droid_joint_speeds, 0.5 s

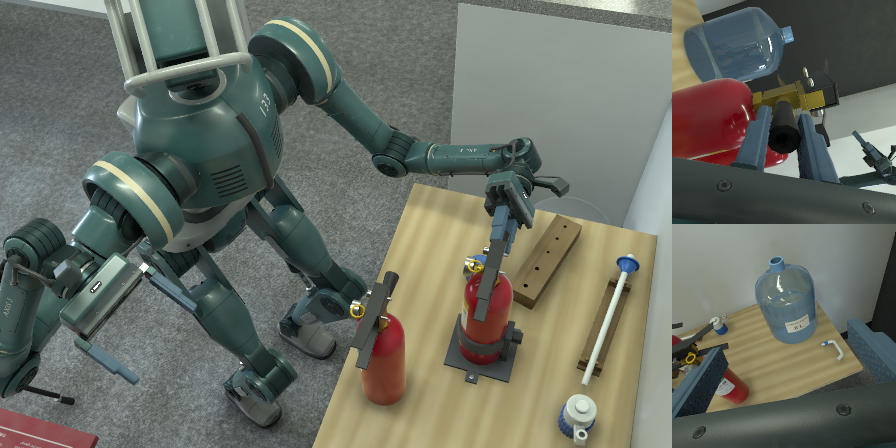R joints 0 72 66 136 90 -93 -152, 335 -381 487, 89 10 -44, 10 -99 -2, 110. L joints 31 14 6 85 -84 79 -1, 563 152 278, 33 -94 1, -46 -15 88, 24. Torso joints 347. Base. Camera 860 -541 1321, -43 43 -80, 78 62 -9

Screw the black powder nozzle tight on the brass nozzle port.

[0.00, 0.00, 0.00, 0.00, 0.00, 0.00, 0.00, 0.00, 0.00, -0.05, 0.05, 0.01, -0.06, 0.04, -2.02, 1.00, 0.001, 0.000, 0.000, 0.000]
